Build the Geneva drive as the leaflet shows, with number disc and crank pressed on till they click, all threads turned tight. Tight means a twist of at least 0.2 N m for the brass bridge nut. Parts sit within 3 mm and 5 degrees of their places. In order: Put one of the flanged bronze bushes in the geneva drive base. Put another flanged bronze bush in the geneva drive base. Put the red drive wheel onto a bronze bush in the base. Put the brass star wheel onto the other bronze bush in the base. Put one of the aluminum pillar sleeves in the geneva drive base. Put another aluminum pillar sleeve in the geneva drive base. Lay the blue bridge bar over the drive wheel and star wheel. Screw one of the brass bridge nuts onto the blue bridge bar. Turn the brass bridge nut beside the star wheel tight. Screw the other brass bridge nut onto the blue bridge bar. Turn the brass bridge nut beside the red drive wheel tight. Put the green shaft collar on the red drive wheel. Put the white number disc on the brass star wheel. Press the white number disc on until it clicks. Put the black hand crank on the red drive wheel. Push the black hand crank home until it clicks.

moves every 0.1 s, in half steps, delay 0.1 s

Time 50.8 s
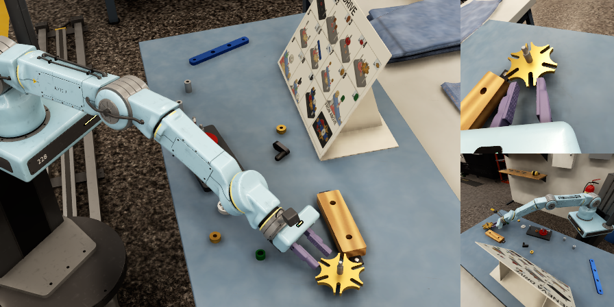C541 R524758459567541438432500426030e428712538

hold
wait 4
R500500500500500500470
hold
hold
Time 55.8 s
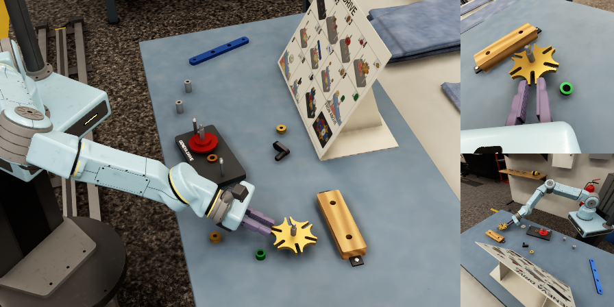C541 R502758481586541470468500405014e384701502

hold
hold
hold
R500502500500498500510
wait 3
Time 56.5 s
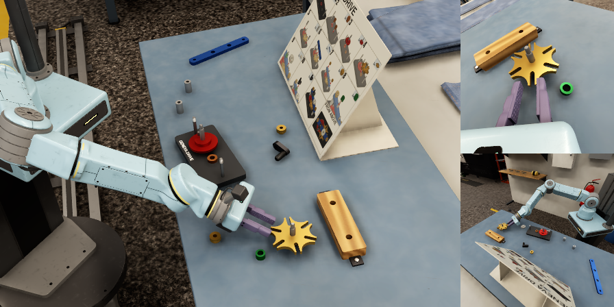C541 R502758481586541471468500405024e384702502

R500496500
R501490497
R501480497503500507500
R500470500506500519500
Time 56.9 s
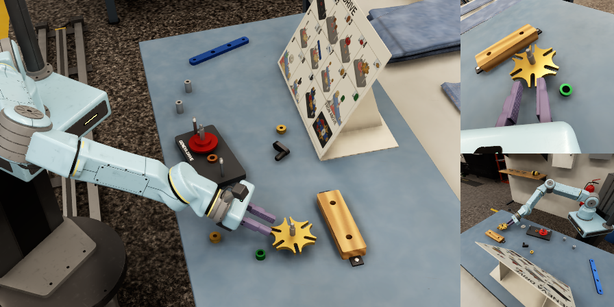C541 R502757480586542471468500405024e384701502

R501462502509500525500
R502464499509500525500
R501472497508502523500
R501474497507502521500
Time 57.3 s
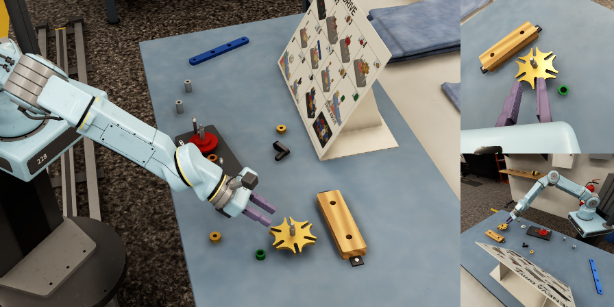C541 R502749480578557474469500405024e394680514

R501474497507500521500
R501474497505500522500
R500474500505500522500e547484560
R501486497506502519500
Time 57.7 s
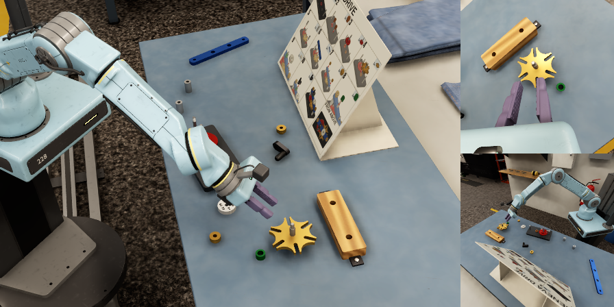C541 R503743480568570478469500405024e408669532

R502504495505502515500
R505510498502500510500
hold
hold
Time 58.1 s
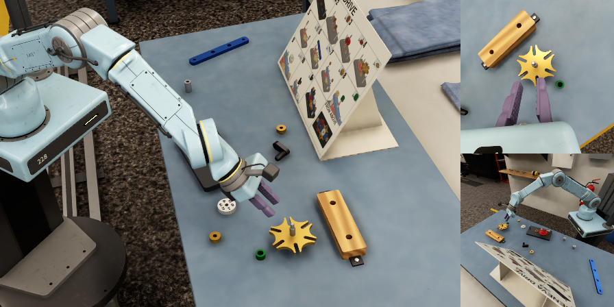C541 R503742480561576479468500405024e414671538

hold
hold
R502502499500500500497
R509514496500502500500
R516526493498504501500
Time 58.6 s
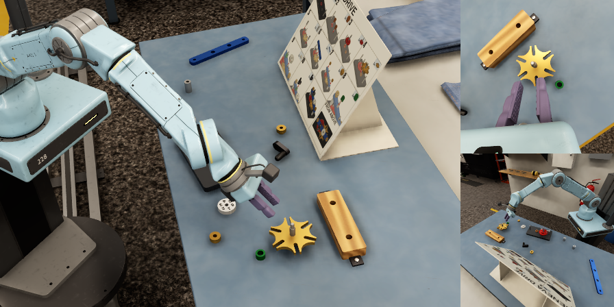C541 R503743479561576479468500405022e414671538

R525536491498504501500
R530540489
R532540488
R526536490
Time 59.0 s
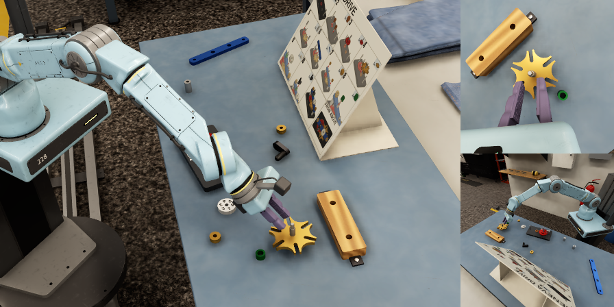C541 R509751477560577477466499406021e419680537

R520526495
R514516498
hold
hold
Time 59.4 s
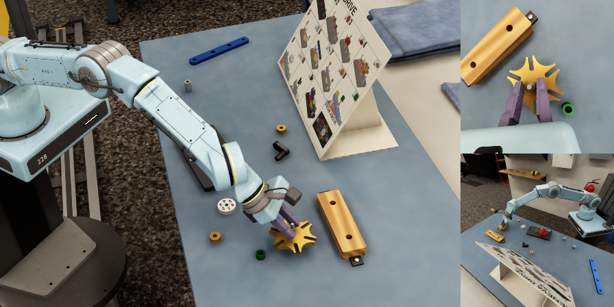C541 R513756476560577477466499406021e423689537

R500500500
hold
R500500500500502500500
hold
hold
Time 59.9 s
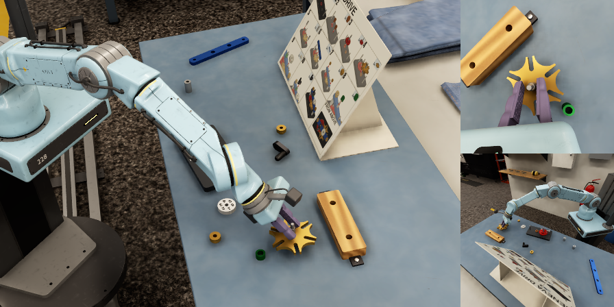C541 R513756476560576477465499406021e423690537

hold
R500500500500500500479
hold
hold
hold
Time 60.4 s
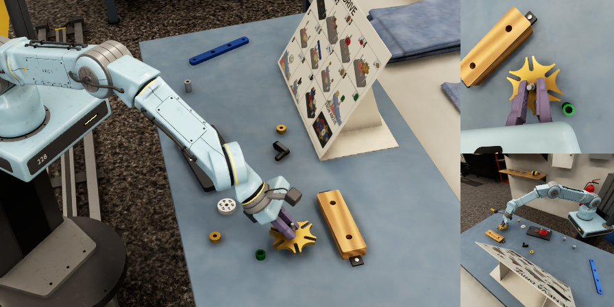C541 R513756476560576477465499406012e423689537

hold
hold
R500500500
R500490500
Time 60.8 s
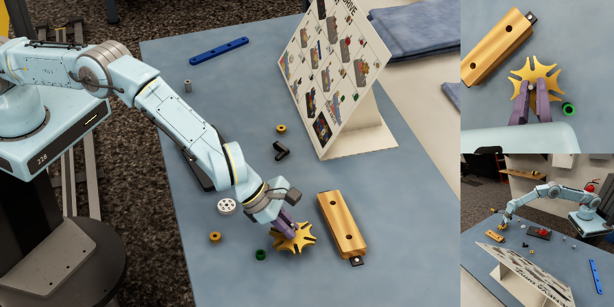C541 R513756476560576477465499406011e423689537

R500476500
R498450505499498498500
R491432515500494500500
R477420537500486500500
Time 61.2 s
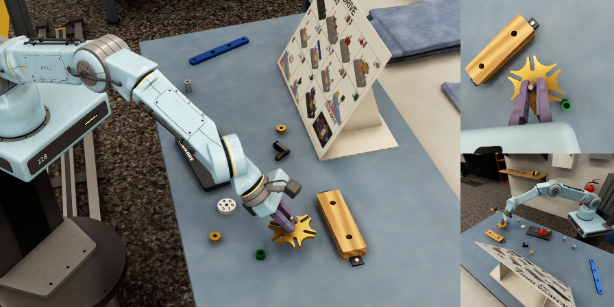C541 R513749477560576477466499406011e422686538

R465424558502480499500
R456436573502476499500
R451452581502472499500
R448474585502470499500
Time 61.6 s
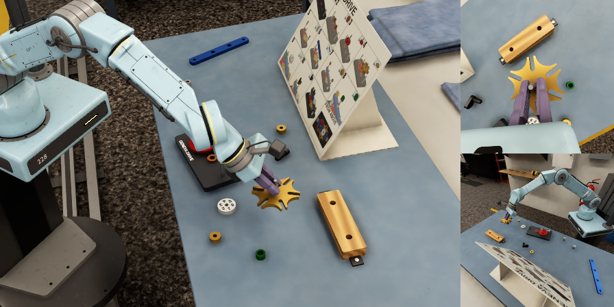C541 R505734490563576488481500402011e414667541

R448490583502470499500e436442490
R446498584503470501500e439452486
R447498586503470501500
R448498585502470499500
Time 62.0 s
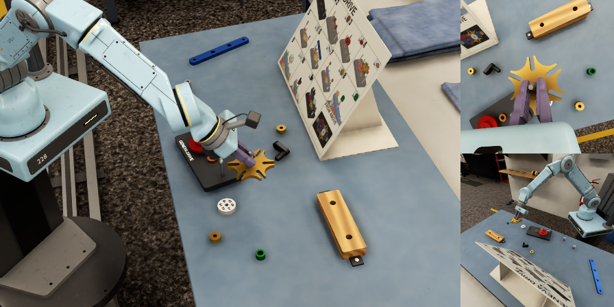C541 R493732509564576503504501400011e400653540

R449500580500470500500
R445504582503470501500
R446512584503470501500
R450530578503472501500
